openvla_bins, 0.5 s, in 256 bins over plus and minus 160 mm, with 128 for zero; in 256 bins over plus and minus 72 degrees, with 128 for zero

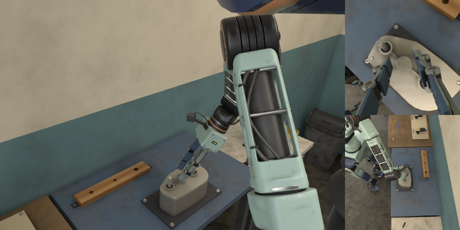R 36 177 929, -54 77 34, -13 -47 87, 43. Camera 717, 4 -88 -47

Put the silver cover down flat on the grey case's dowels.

134 74 84 128 128 128 129
